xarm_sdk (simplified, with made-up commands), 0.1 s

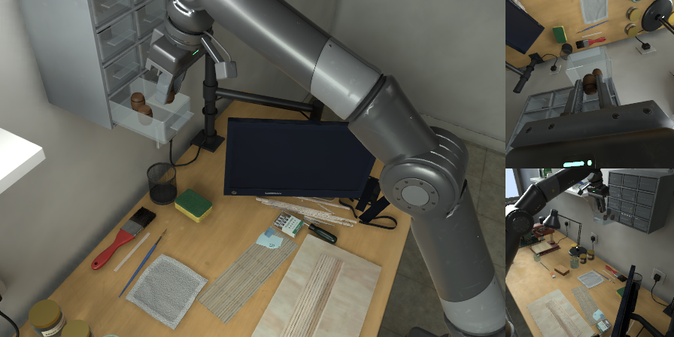R 718 -6 549, 31 0 -95, -1 100 0, 26. Camera 343 501 1000, 26 -66 -71, -89 -45 9
arm.set_servo_cartesian([718.3, -6.0, 549.4, -179.8, 17.8, -179.5])
arm.set_gripper_position(198)

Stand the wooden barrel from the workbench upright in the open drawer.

arm.set_servo_cartesian([718.4, -5.9, 544.1, -179.8, 17.8, -179.5])
arm.set_gripper_position(160)
